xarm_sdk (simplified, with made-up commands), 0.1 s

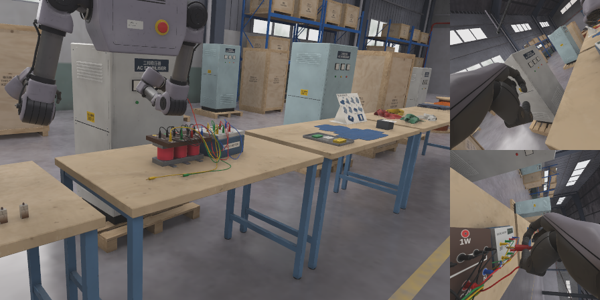R 445 -407 298, -28 -63 -73, 79 -58 19, 0, tips 14 35 108, 22 55 109, 5 45 62, -12 43 56, -28 40 51. L 510 173 283, 43 -43 -80, -62 51 -60, 10, tips 15 -29 108, 22 -64 109, 5 -44 74, -11 -40 66, -27 -37 60. Base. Camera -1198 455 552, 79 -56 -26, -56 -83 7
right.set_servo_cartesian([444.8, -407.0, 298.3, 165.0, 41.4, 43.6])
right.set_gripper_position(0)
right.move_thumb(13.7, 35.1, 108.0)
right.move_index(21.5, 54.5, 109.1)
right.move_middle(5.0, 45.2, 62.4)
right.move_ring(-11.8, 43.3, 55.6)
right.move_little(-27.7, 39.9, 51.1)
left.set_servo_cartesian([509.8, 172.9, 283.4, -143.0, -2.7, -131.6])
left.set_gripper_position(88)
left.move_thumb(15.3, -28.9, 108.2)
left.move_index(22.4, -63.8, 109.3)
left.move_middle(5.0, -43.8, 74.1)
left.move_ring(-11.3, -40.0, 66.1)
left.move_little(-27.0, -37.4, 59.6)
base.move(0.0, 0.0, 0.0)

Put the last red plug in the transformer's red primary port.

right.set_servo_cartesian([479.3, -422.9, 286.3, 158.9, 45.2, 36.6])
right.set_gripper_position(4)
right.move_thumb(17.4, 43.3, 103.9)
right.move_index(21.1, 46.5, 104.6)
right.move_middle(5.0, 45.2, 62.3)
right.move_ring(-11.6, 42.7, 55.7)
right.move_little(-27.4, 39.5, 51.2)
left.set_servo_cartesian([509.9, 172.7, 283.4, -143.0, -2.7, -131.7])
left.set_gripper_position(87)
left.move_thumb(15.4, -29.0, 108.1)
left.move_index(22.3, -63.2, 109.6)
left.move_middle(5.0, -43.8, 74.0)
left.move_ring(-11.3, -40.0, 66.6)
left.move_little(-27.5, -37.3, 59.7)
